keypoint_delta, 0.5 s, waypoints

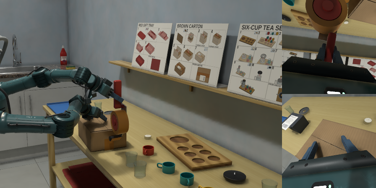R -224 497 1679, 40 58 71, 87 0 -49, 78. L -96 338 1450, 72 57 40, -43 -8 90, 22. Base. Camera 616, 0 21 98, 100 -1 0

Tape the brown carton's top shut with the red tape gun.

R501508501500504497499503496 L502523496506499489487498528 B500500500
